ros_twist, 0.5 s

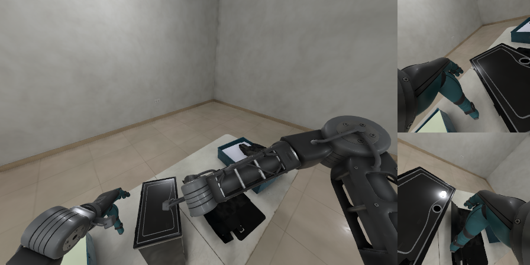R 505 -197 338, 6 -2 -100, 89 -45 6, 96, tips 15 -14 123, 21 105 124, 4 106 126, -13 106 122. L 595 31 336, 4 -19 -98, -94 34 -10, 96, tips 18 14 122, 21 -106 124, 4 -106 125, -13 -107 122. Base. Head -34 32. Camera 234 -50 825, 70 -48 -53, -56 -83 0

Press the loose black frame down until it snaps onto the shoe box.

right_twist: {linear: {x: -0.073, y: -0.042, z: 0.085}, angular: {x: -0.15, y: -0.35, z: 0.00}}
right_gripper: {position: 0.096}
right_thumb: {thumb_x: 0.000, thumb_y: 0.000, thumb_z: 0.000}
right_index: {index_x: 0.000, index_y: 0.000, index_z: 0.000}
right_middle: {middle_x: 0.000, middle_y: 0.000, middle_z: 0.000}
right_ring: {ring_x: 0.000, ring_y: 0.000, ring_z: 0.000}
left_twist: {linear: {x: -0.061, y: 0.084, z: 0.086}, angular: {x: -0.23, y: -0.53, z: 0.00}}
left_gripper: {position: 0.096}
left_thumb: {thumb_x: -0.005, thumb_y: -0.001, thumb_z: 0.001}
left_index: {index_x: 0.000, index_y: 0.000, index_z: 0.000}
left_middle: {middle_x: 0.000, middle_y: 0.000, middle_z: 0.000}
left_ring: {ring_x: 0.000, ring_y: 0.000, ring_z: 0.000}
cmd_vel: {linear: {x: 0.000, y: 0.000}, angular: {z: 0.000}}
head: {pan: 0.00, tilt: 0.00}
